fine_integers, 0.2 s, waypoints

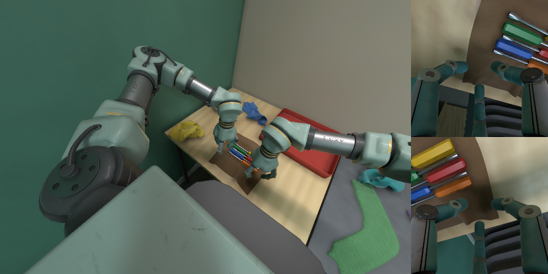R 406 49 68, 0 -1 -100, -82 -57 0, 42, tips 0 -29 146, 25 15 146, -25 15 146. L 424 228 68, 1 0 -100, 74 -67 1, 42, tips 0 29 146, 25 -15 146, -25 -15 147. Base. Camera 85 51 590, 49 41 -77, 64 -77 0
40558,4938,6792,27805,-14496,107,4197,0,-2882,14637,2505,1469,14632,-2512,1467,14633,42369,22780,6823,28733,12678,181,4165,0,2870,14644,2476,-1457,14635,-2516,-1451,14650,0,0,0

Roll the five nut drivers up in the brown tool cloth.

37274,5359,6621,28910,-12230,-6,4160,0,-2909,14612,2510,1485,14627,-2471,1401,14625,39033,22490,6635,29722,10340,132,4181,0,2880,14643,2484,-1468,14629,-2538,-1444,14651,5,7,0
